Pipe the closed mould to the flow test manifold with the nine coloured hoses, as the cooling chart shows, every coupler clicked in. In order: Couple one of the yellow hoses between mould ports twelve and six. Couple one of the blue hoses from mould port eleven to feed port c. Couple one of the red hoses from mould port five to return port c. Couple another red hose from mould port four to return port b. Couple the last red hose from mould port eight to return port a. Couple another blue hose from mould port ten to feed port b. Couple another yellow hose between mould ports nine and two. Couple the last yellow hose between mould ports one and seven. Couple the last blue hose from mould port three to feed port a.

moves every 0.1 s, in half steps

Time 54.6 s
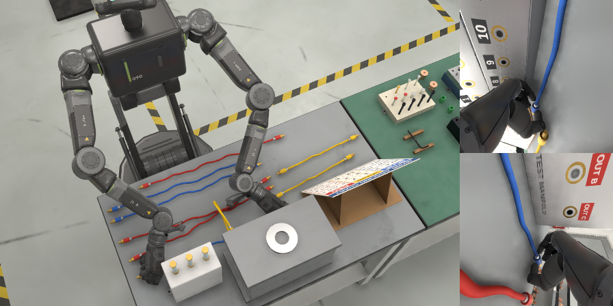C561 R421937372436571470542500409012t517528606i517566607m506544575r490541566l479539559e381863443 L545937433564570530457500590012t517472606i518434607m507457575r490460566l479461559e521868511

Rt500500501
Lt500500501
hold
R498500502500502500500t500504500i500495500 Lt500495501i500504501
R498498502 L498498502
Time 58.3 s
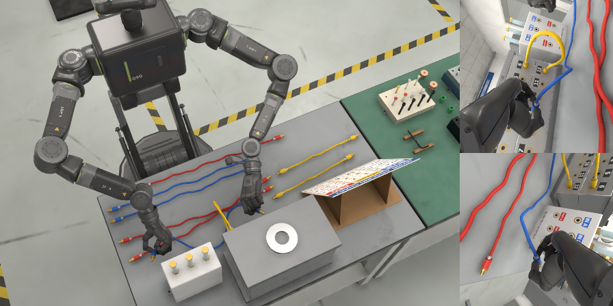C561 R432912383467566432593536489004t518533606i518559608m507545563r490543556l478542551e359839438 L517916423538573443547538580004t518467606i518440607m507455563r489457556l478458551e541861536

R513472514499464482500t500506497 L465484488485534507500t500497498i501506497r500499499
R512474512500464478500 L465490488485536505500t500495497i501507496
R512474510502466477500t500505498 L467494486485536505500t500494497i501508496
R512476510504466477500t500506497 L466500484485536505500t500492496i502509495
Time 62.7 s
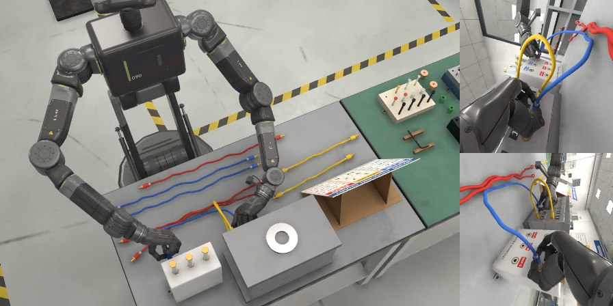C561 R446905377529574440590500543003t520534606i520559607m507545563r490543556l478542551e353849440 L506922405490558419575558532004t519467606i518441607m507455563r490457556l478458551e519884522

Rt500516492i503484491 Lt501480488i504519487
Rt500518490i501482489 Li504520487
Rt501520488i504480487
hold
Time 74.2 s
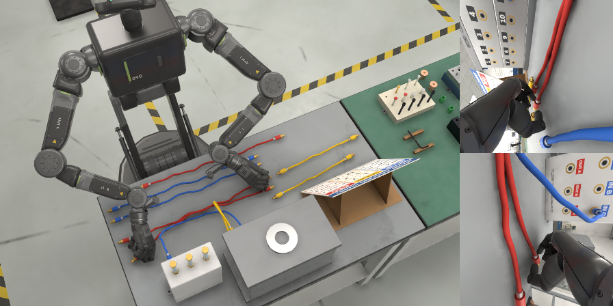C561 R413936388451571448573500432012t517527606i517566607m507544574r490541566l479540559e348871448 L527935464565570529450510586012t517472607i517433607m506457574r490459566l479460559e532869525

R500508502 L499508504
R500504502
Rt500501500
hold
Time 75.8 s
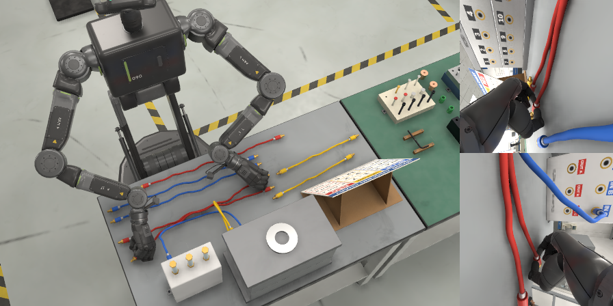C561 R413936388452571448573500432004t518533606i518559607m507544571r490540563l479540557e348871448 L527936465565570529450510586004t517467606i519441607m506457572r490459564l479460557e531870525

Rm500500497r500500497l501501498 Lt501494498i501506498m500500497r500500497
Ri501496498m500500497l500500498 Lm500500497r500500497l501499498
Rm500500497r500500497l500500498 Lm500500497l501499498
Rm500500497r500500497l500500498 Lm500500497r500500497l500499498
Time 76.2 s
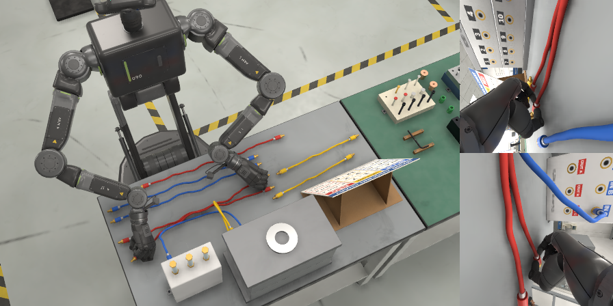C561 R413937388452571448573500432003t518533606i518560607m507544568r490540560l479540554e348871448 L527936465565570529450510586003t517467606i518441608m506457568r491459561l479459555e531870525

R500486502500498498500 L498484500498506500500e508486500
R502470502500494498500m500500497r500501497l500501498e487480494 L498464498496512501500m500500497r500500497l500500498e518474507
R504458499499488494500e475472495 L494450489492520501500e525466516
R504454499498480488500 L488450482489528504500m500500497r499499498l500499498e526466520
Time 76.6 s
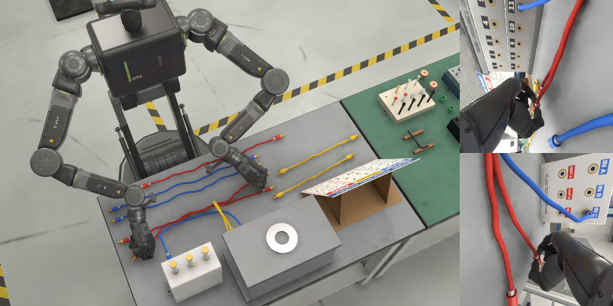C561 R414931388457572446577498436003t518533606i518560607m507544565r491541557l479541552e345868447 L526930463567572520459513590003t518467606i518441608m506457565r491460558l479459553e534866526

R506458501497474486500m500501498r499501499l500501499 L485454474489534504500
R510458498497474484500 L484458468489538504500
R514462497497474484500 L483462464487538505500i501507496m500498499r500499499l500500499
R516462497497474484500t500502499r500501499 L483464464487538505500
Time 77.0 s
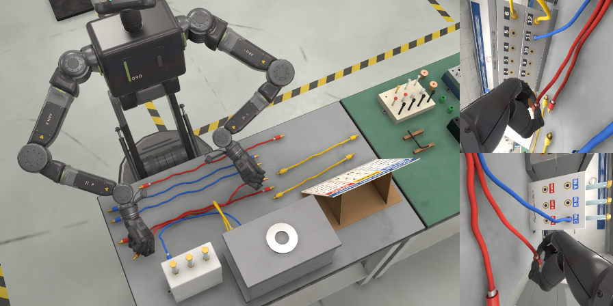C561 R417924387475574438586488451004t518533606i518560607m507545563r490542556l478542551e337864448 L523922455567574497483520596004t518467606i518441608m506456563r490458557l478458551e539860531

R516462497497472484500 L483464464487536505500
R516462497497472484500 L483464464487538505500r500499499
R515462495497472484500t500505498i501493497 L483466464487538505500
R515464495497474486500 L483466464487538505500t500494497e514474520
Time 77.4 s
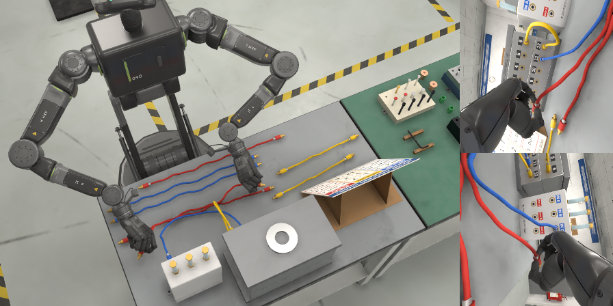C561 R421917386493575434592479466004t518533606i518560607m507545563r490543556l478542551e331860450 L520916448562575476504527596004t518467606i518441608m506455563r490458556l478458551e542856536

R515464495497474486500 L485466464487536505500t501492496i502509495
R517464495499474484500 L485466464487536505500t501491495i502510494
R519464494499472484500 L485466464489536504500t501489494i503511493
R521468494497472484500 L485464464487538507500t501488494i503513493
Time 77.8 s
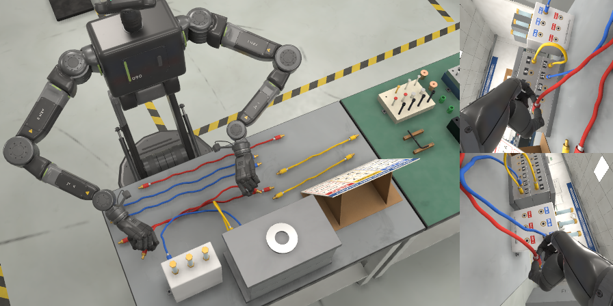C561 R426910385515573434594468486004t518533606i518559608m507545563r490543556l478542551e328857450 L515909438550573454530536589004t518467606i520441608m506455563r490457556l478458551e545851539

R526478495497474484500 L487464464487538507500t501487493i502513492
R532488496497474484500 L487466464487538505500
R535500500497472484500 L487466462487538505500t502487494i495512493
R531514500497472484500 L487468462487538505500t503487494i496513492
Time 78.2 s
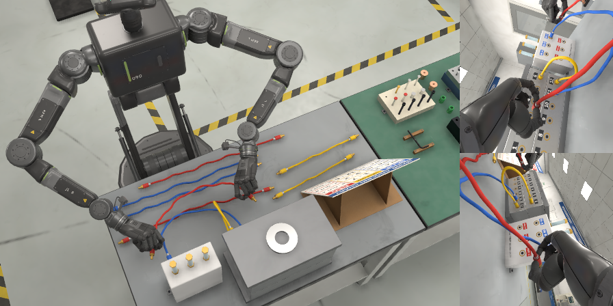C561 R433908384535569437591458504004t518533606i518559608m507545563r490543556l478542551e330859450 L512902430533570436550545574002t516466606i524442608m506455563r490457556l478458551e546850542

R525524501497474484500 L485468462487538505500
R521530504497474486500 L482470461487538505500
R521532504497474486500 L478480457487538505500
R521534504497474484500 L477494455489536504500t505487493i500515490
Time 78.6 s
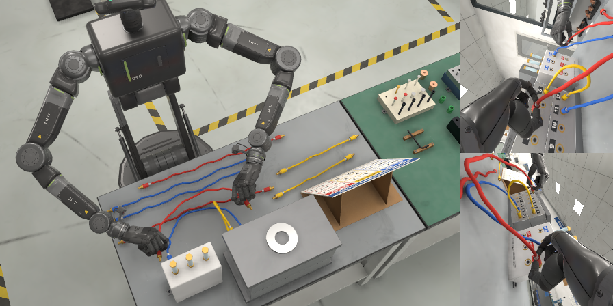C561 R438914384552564444584450521004t518533606i518559608m507545563r490543556l478542551e335866450 L508897421513564424565552555003t516466606i521441609m506455563r490457556l478458551e544857542

R521534504497474484500 L478512459489536504500
R519532505497474486500t500506497i501493497 L484526466489536504500e441610477
R517526505498480490500 L486532478491528504500i503514492e443590478
R515520505 L487528484493516503500e457556477
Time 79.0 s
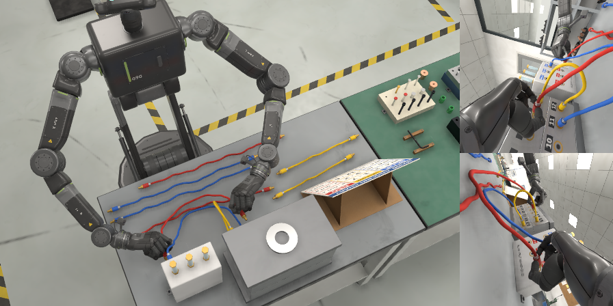C561 R442920385566558452575443534004t518533606i518559608m507545563r490543556l478542551e344873450 L504903414495559420574556537004t520467607i518442608m506455563r490457556l478458551e534877537

R509510504 L488514492494508503500t500486492i503513492
R505504503500500500500 Lt500490495i502509495
Lt499493497i501506497r500499499
R500498502
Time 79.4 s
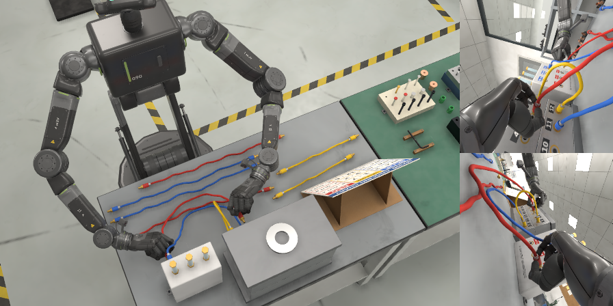C561 R443922385566558453574443534004t518533606i518559608m507545563r490543556l478542551e347874450 L503904413492558419574558534004t519467607i518442608m506455563r490457556l478458551e531880535

L500498500
hold
hold
R504498491502496502500 L504496491502504500500
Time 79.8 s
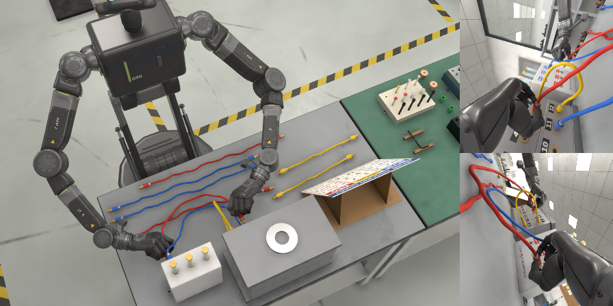C561 R443922385566558453575443534004t518533606i518559608m507545563r490543556l478542551e347874450 L503904413492558419574558534004t519467607i518442608m506455563r490457555l478458551e531880535

R511498482502492502500 L510494480502510500500
R514498475504490501500 L513494473504512501500
R512498477504490501500t500507497i501491496 L512496477504510501500
R509496482t501509496i502490495 L507494484502506500500
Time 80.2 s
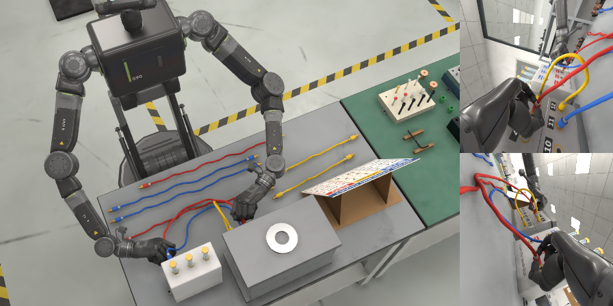C561 R446922381569560459573442538004t518533606i518559608m507545563r490543556l478542551e356873447 L505904408486560421576557530004t519467607i518442608m506455563r490457555l478458551e529878528

R506494489t501510495i502489494 L504496489
R502494491t501512494i503487493 L502494491
R503494493t501514493i503486492 L503496493500500500500
R501498496 L501498496
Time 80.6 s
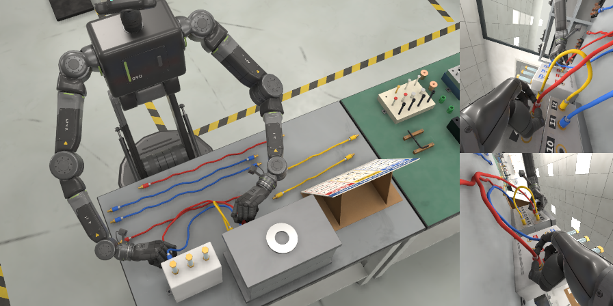C561 R446922379569560459572442538003t518533606i521558608m507545563r490543556l478542551e361872446 L506904406486560421577557530004t519468607i518442608m506455563r490457555l478458551e527877525

R502500500t501510495i499490494 L502498498t500492496i502508496
Rt501512494i501488493 Lt500491495i502509495
Rt501513493i502487492 Lt500489494i502510494
Rt501515492i502485491 Lt500488494i502511494
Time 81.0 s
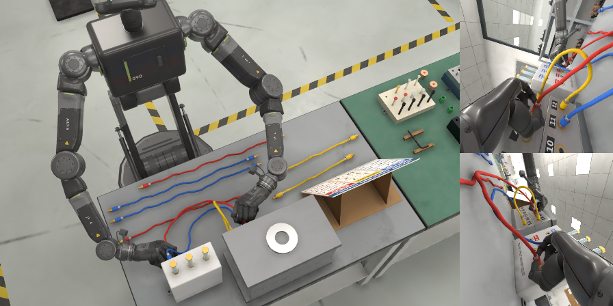C561 R447922379569560459573443538004t518533606i518559608m507545563r490543556l478542551e362873446 L506904406486560421577557530004t519467607i519442608m506455563r490457555l478458551e527877525

R498496498t502518490i504482489 Lt500484491i503515491r500500501
R499496496t502521487i504480486 L503498495t501478487i504520487
R502498491t502522487i503479486 L505496493i503520486
R504498487 L508496488t501478486
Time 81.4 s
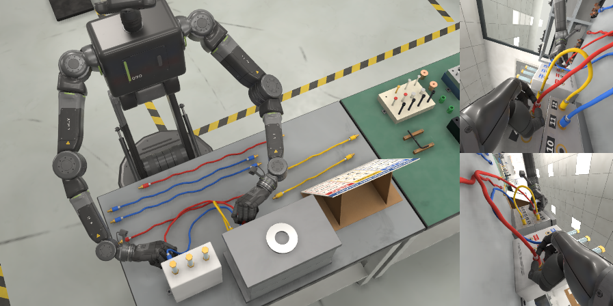C561 R447922378569560459572443538003t518533606i519559608m507545563r490543556l478542551e363873446 L506904405486560421577557529004t519467607i519442608m506455563r490457556l478458551e527877524

R505498485 L510496486
L508498486r499500499
hold
hold
hold
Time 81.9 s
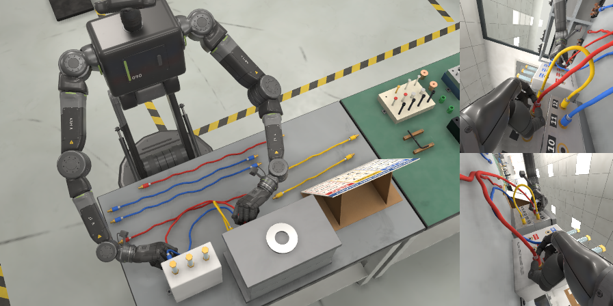C561 R447922378569560459572442538003t519533607i519559608m507545563r490543556l478542551e367873446 L506904405485560421577557529004t520467607i519442608m506455563r490457556l478458551e526876523

R502498491
R504500489
hold
R504498487
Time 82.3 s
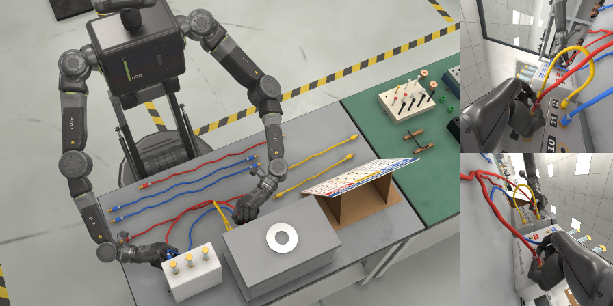C561 R448922377569560459572442538003t519534606i519559608m507545563r490543556l478542551e368873446 L506904405486560421577557529004t520467607i519442608m506455563r489457556l478458551e526876522

hold
hold
hold
R500498492t500520488i503481487m500500501r500500501 L501498496t499488494i501511494
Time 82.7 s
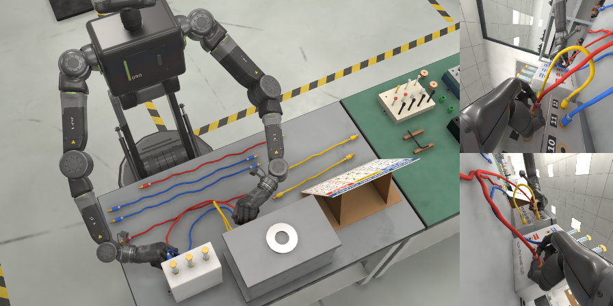C561 R448922377569560459572442538003t520534606i519559608m507545563r490543556l478542551e369873446 L506904405486560421577557529004t520467607i519442608m506455563r489457556l478458551e526876522

R501498494t499511494i501490493m500499505r500500503l501499503 L500498500t499500500i500501500
Rt498501499i499501498m499501507r500498508l501498507 L500500502t500501500i500499500
Rt498497501i499505500m499499509r500499506l500498505 L500500502t500502500i500498500
R498496498t498496501m499500509r500499503 L498500502t500503501i500498500
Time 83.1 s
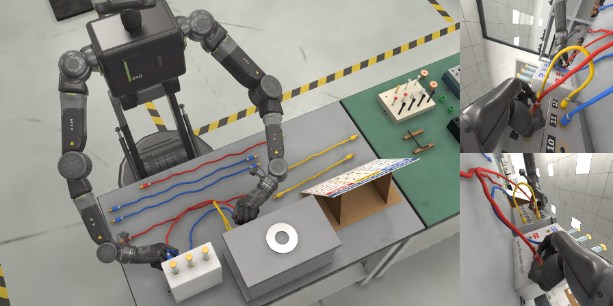C561 R448922376569560459573443538006t518532606i518562608m506544571r490541563l478540557e367873446 L507904405486560421577557530007t520469607i518440608m506455563r489457556l478458551e526877523

R497496507t498496501i499504500m500499506r500500502l500500502 L495498507498496500500t500504501i500497500
R496496511m500500504r500500503 L489500518496490499500t500503500
R496496513500502500500t500500499r500500502 L486502525495486497500t499500499i500498500m500501503r500502502l500501502
R492496520498508498500r500500502l500500501 L490502520496488499500t499498499m500502507r500501504l500501503
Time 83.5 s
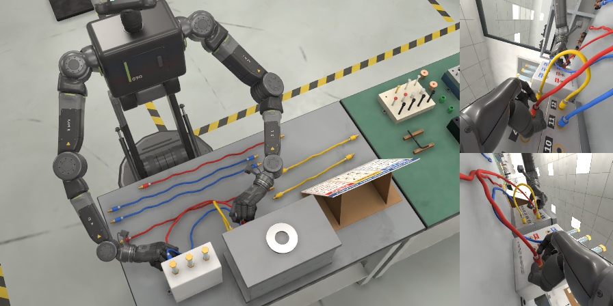C561 R447922378568560458573443537010t517530606i517565607m506543576r490541565l478540558e363873446 L505904407492558419575557534010t519472607i518437608m506455564r490458557l478459552e528879528

R488498525495512497500t501501500r500499501 Lt498498499m500502507r500502507l501503504
R490498520496510499500i500499500 Lm500501507l501501505
Rm500500499l501499501 Li499500500m500500505r500500504
Rm500500498 Lr500500502l501500503
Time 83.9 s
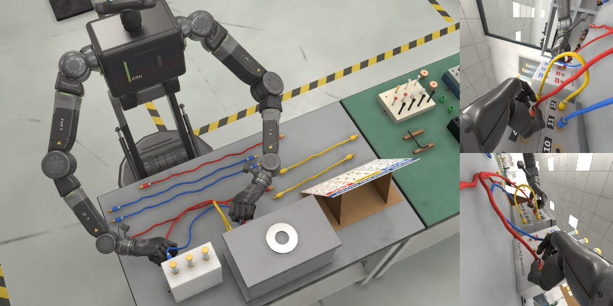C561 R446922381566558453575443534009t518530607i518565608m506543576r490540566l479539559e354874448 L505905408493558419574557534008t518470606i518437608m506457573r490459563l478461557e529880530

Ri500499501 Lr500500502
Ri500499501 Ll500500502
Rt500504500i501495500 L499496504t500495500i501506500m500500501r500501502l500500502
Ri501494500
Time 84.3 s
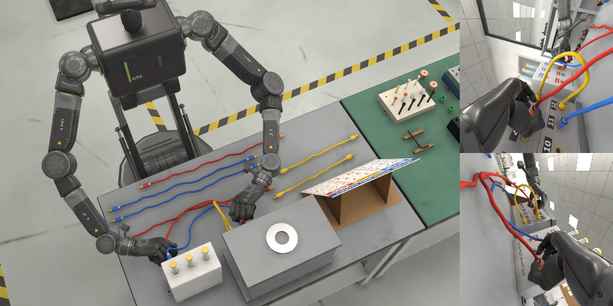C561 R446922381566558453574443535006t518532607i518562608m506543575r490540566l479539560e354874448 L505904408493558419574557534005t518468606i518439609m506457574r490460565l478461559e529880530

Ri501494500 Li501506499
Rt499502500i500495500 Li501506499
R500496500i500494500 L502496500t500498500i501505500
R501496496t500502500i501494500 L504496497i500505500
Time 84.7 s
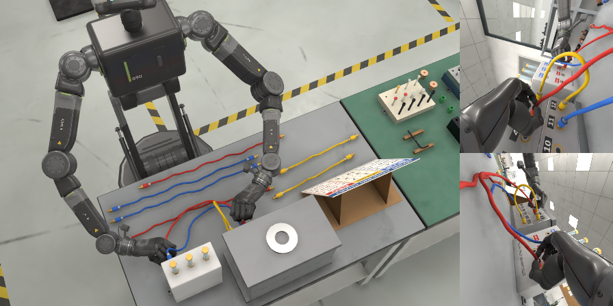C561 R446922381566558453574443535000t517535607i519555609m506543574r490540566l479539560e354874448 L505904408493558419574557534000t518465607i519445608m506457574r490460566l478461560e529880530

R502496491t500503499i501494499 L504496491t499497500i500505499
R505494485i501494499 L509496484i500501500
R508494478t500500499i500498499 L512494479t500499499i501503499
R509492472t500504498i500495497m500500499r500500499l500501499 L518492476t500495497i501506497m500499498r500500498l500500498
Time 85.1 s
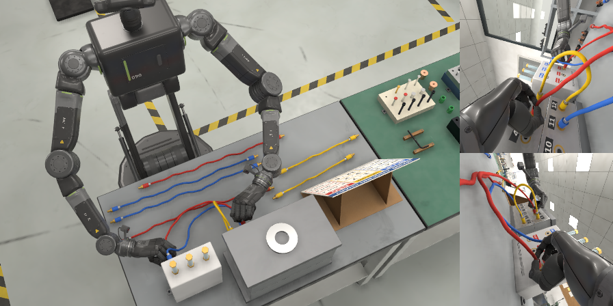C561 R446922380567558454574443535000t518535606i519553608m506543574r490540566l479539560e357874448 L505904407492558419575557534000t519464606i519446608m506457574r490460566l478461560e527879528

R510496468t500509496i501492495m500500497r500500497l500500497 L520496474t500491496i502510495m500500497r500500497l501500497
R511502470t501511496i502490495l501500497 L517504472t499490496i501510495m500500497
R510506476t500510496m500500497r500500497l501500497 Li502509496m500500497r500500497l501499497
R506498477500504500500m500500497r500500497l501501497 L512502479502498500500m500500497r500500497
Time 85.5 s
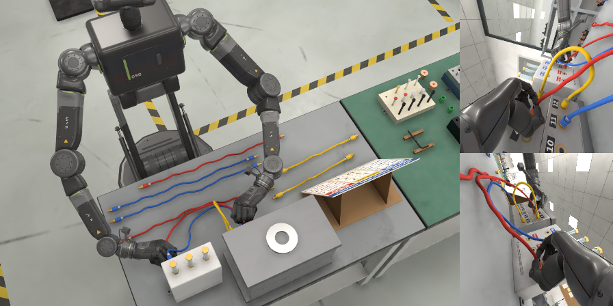C561 R447921379567558454574443535000t519536604i519552606m506543571r490540563l479539556e361874447 L506904406492558419575557533000t520464604i520448606m506457570r490460562l479461556e526879526

R503498483m500500497r500500497 L508498486m500500497l501499498
R499498492m500500497r500500497l500500498 L507498495m500500497r500499497l500500498
R496500501m500500497r500500497l500500498 L503498504m500500497l500500498
R493500507m500500497l500500498 L498498511m500500497r500499497l500500498
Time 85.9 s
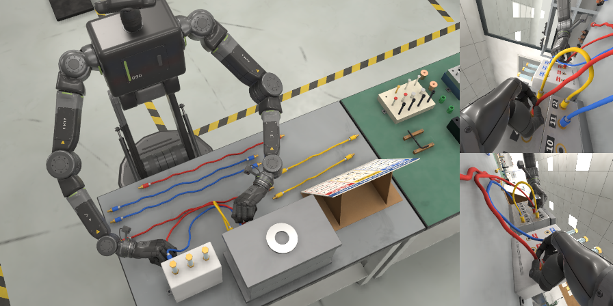C561 R447921379567558453574443534000t518536605i519552607m506543567r490540559l479540553e358874447 L506904406493558419575557534000t519464605i519447607m506456566r490459559l479460554e528879527

R494498509m500500497r500501498l500501498 L496498511m500500497r500499497l500499498
Rm500500497 Ll500499498
Rr500501499l500501499 Lt499493497i501507496m500499498r500499498
Rt500507497i501492496m500501498r499501499l500501499 L497498505t499496498i501505497r500499499l500499499
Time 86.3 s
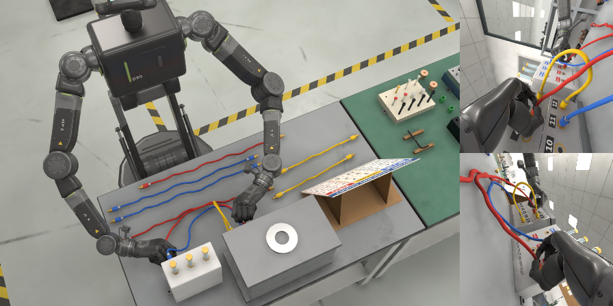C561 R446921379566558453574443534000t518536606i519552608m506544564r491541558l479541552e355874448 L506904407493558419574557535000t519464606i519447608m506456564r490458556l478459551e529879529

Rt500506497i501493496 L497498505m500499499
Rt500507497 Li501505497r500499500
R498498502t500503498i501498498m500500502r500500501l500500501 L498498502t499499499i500501499m500500502r500500501l500501501
R500498500t500497500i500507499m500499504r500501504l501498505 L498498500t498504500i499493499m500500504r500501506l501502505
R500496500t500493500i499512499m500499509r500499505 L498496500t499508500i499488499m500501510
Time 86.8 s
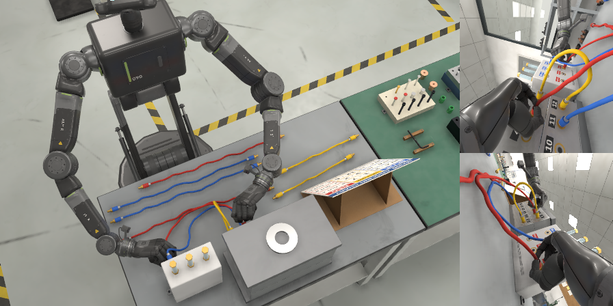C561 R446922379566558453575443534000t518536606i519553608m506544564r490541557l478541552e355874448 L505904407493558419574557535000t519464606i519446608m506455564r490458557l478459552e529879529

R495492505t500492501i498512500m500500506l501498506 L501492506t499508501i498488500m500501508r500502508l501501507
R481482518i498510500m500500506r500498504 L506480519r500501505
R467474529500502500500t500497500i499507500m500500504l500500503 L510470533500498500500t500502500i500497500m500500502r500501503l500501502
R461468532503512504500i499504500r500500502 L514466544501488504500m500500502r500500501l500500501
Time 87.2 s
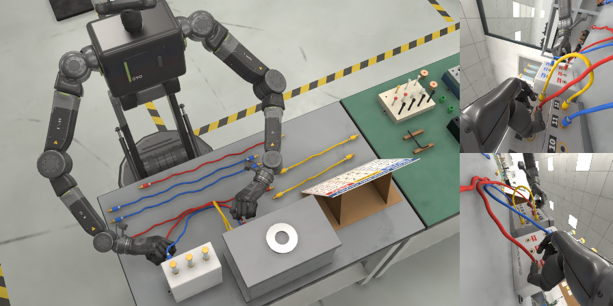C561 R443919382566558452575443534013t518528607i517568607m506543573r490539564l479539559e348873449 L506901410493558419574557535012t517472607i517433608m506457573r490460565l479461559e531877532

R465468531504524509500r500500502 L517470548503478507500
R471468530507534513500r500501501 L517484548505470507500
R473470529507536513500i500499500r500501501 L518494543505466505500
R473474528507538515500t500501500 L518506541505464505500
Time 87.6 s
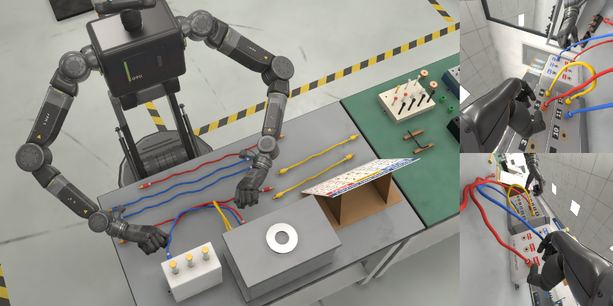C561 R436914387550565443584448516014t518527606i517569608m506543574r490540565l479539559e332869453 L510898419506561421564559550012t518472606i518433607m506457574r490460566l479461559e539872543

R472476526505538515500i500498500 L516514540507462503500
R470478524505538515500i500498500 L515520538508462500500
R468482524507538515500i500498500 L517522537508462499500
R468482524507538515500 L517524536510464498500
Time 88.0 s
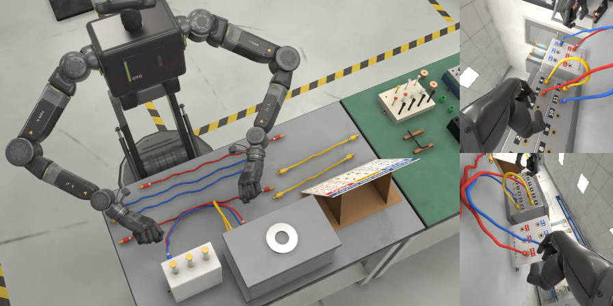C561 R429910391527571435590457491012t518528606i517567608m506543574r490540566l479539559e325867456 L514902426525565428548557567012t518472606i518433607m506457574r490460566l479461559e544863547

R470484524507538515500 L517522536511464496500e505478495
R468488522505538515500 L516522534513464493500e502484489
R465490521505538515500 L516522534515464493500e499490486
R465496521507538515500 L516522532517466493500e497496482
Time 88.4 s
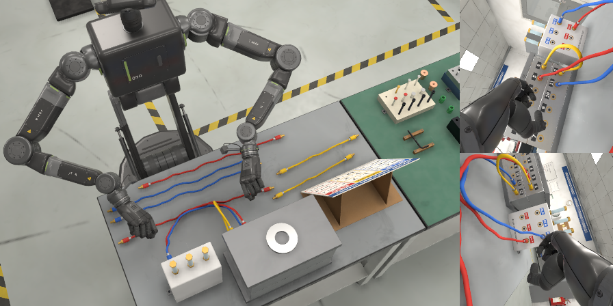C561 R422908396503576435588467466012t518528606i517567608m506543574r490540566l479539559e324868457 L518907434543569442531549581012t518472606i518433607m506457574r490460566l479461559e544860546

R467500520507538515500 L516520532517466493500e494498479
R467506518505538515500 L516520530519468490500
R466510516505538515500 L516520530521468490500
R466514514507538517500 L514520530523470492500
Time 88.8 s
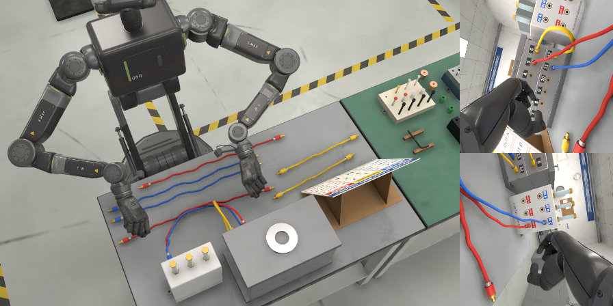C561 R415909399482577439580476445012t518528606i517567608m506543574r490540566l479539559e327870456 L522911439556572459516539591012t518472606i518433607m506457574r490460566l479461559e543860541

R468518514507538517500 L514520530523470494500i500501500
R470522512507540515500 L515520528523470494500
R471524509505538515500 L515520526525470493500
R473526509507538515500 L515520524525470493500
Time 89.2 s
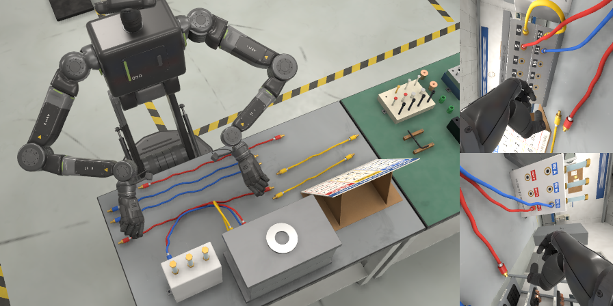C561 R407914402456576453563488423012t518528606i517567608m506543574r490540566l479539559e334874455 L526916447566574487495521598012t518472606i518434607m506457574r490460566l479461559e541861536

R475530507507538517500 L515520524526472495500
R481534506507538517500e553522490 L513522524526472495500
R486538503505536515500e555520492 L512524520524472496500e479506463
R494536501504528511500 L507528515518478497500e480508469
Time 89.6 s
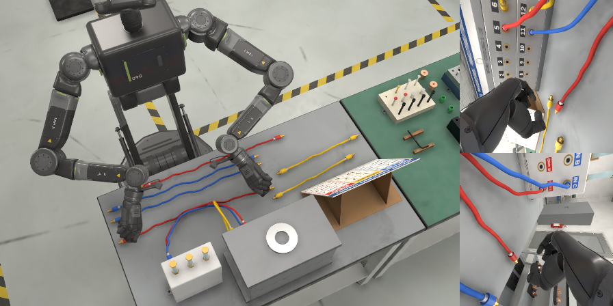C561 R402921403438573470542498409012t518528606i517567608m506543574r490540566l479539559e344879453 L529921452568572513477504597012t518472606i518434607m506457574r490460566l479461559e537863529

R498532498501518508500 L504524509510486498500
R500520500501508504500 L501516506
hold
hold
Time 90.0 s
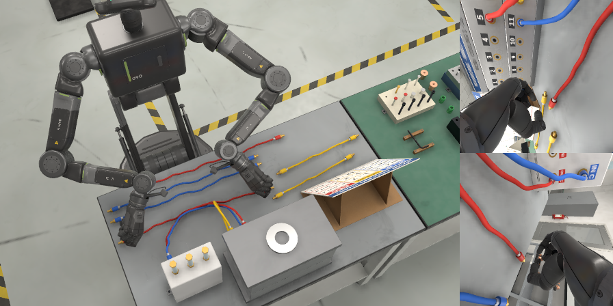C561 R402925403433571476534500406012t518528606i517567608m506543574r490540566l479539559e349881453 L529925453568570521471500596012t518472606i518434607m506457574r490460566l479461559e535864527

hold
hold
R498518502500494500500 L500520500
R498538502500488500500 L500540500
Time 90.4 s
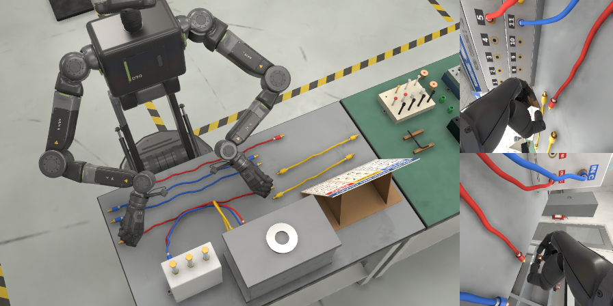C561 R402926403434571475535500406012t518528606i517567608m506543574r490540566l479539559e348881454 L529926453568570520471500596012t518472606i518434607m506457574r490460566l479461559e535865527

R497550505500484500500 L498550502
R498544502500486500500 L498542500
R498534502500490498500 L500534500
R498524502 L500524502
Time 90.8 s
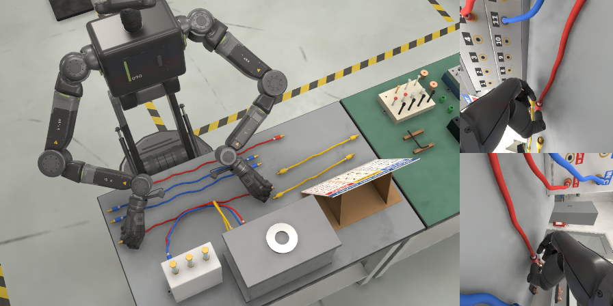C561 R402935403436571469543500410012t518528606i517567608m506543574r490540566l479539559e346884456 L529935453568570521471500596012t518472606i518434607m506457574r490460566l479461559e532870526

L498512502
R500502502
hold
hold
R498500502t501503500i501495500 L500498502t500495501i500504501
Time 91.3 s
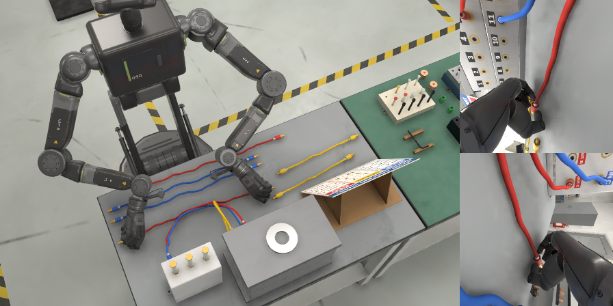C561 R402937403437571469544499410012t517528606i517566608m506543574r490540566l479539559e346884456 L529937453568570520471500596012t517472606i518434607m506457574r490460566l479461559e532870526

R498498502
L500496500i501505500
R500498502t500503500i500495500 Lt501498500i501505500
Ri500495500 L498498502i501505500
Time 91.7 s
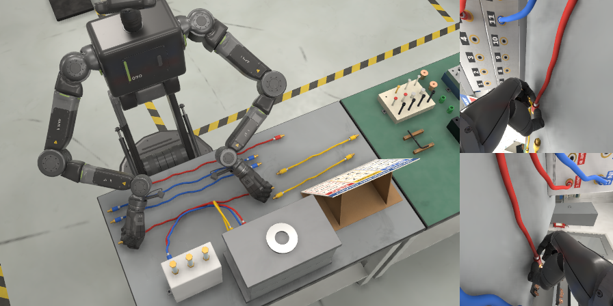C561 R402937403437571469544500410006t517531606i518562608m506543574r490540566l479539559e346884456 L529936453568570520471500596005t517468607i518439608m506457574r490460566l479461559e532870526

R498498502 Lt501501499i500502499
Rt500500499i500498499 Lt501495496i501506496m500500498r500500498l500500498
Rt501506497i501494496m500500497r500500498l500500498 Lt501489494i502510494m500500497r500500497
Rt502509496i502492495r500500497 Lt501492496i501507496m500500497l501500497
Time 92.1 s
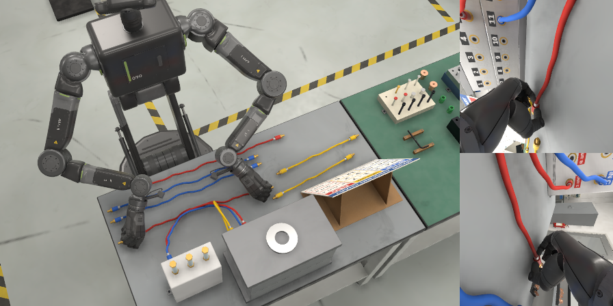C561 R402937403437571469544500410005t517532606i518560607m506543574r490540565l479539559e346884456 L529937453568570521471500596004t518467605i519441607m507457573r490460564l478461558e532870526

Rt501504498i501495498m500500497l501500497 Lt500495498i500506498m500500497r500500497
Rt500505498i501494498m500500497r500500497 Lm500500497r500500497l501499498
Rt500505498m500500497r500500497l501501498 Li501506498m500500497l501499498
Rm500500497l500500498 Lm500500497r500500497l500500498
